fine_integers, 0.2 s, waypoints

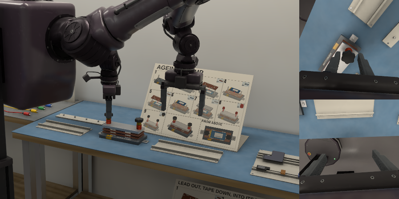R 410 -298 202, 0 0 -100, 31 -95 0, 110. L 466 78 92, 0 0 -100, 70 71 0, 41. Base. Camera -566 -924 549, 76 59 -27, 62 -78 4
41008,-29752,20172,-31012,-4972,-40,11000,46619,7803,9161,-11944,-29042,-31,4140,0,0,0

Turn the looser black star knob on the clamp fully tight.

41018,-29734,20193,-31024,-4974,-42,11000,46571,7797,9121,-5434,-30920,-28,4140,-7,1,0
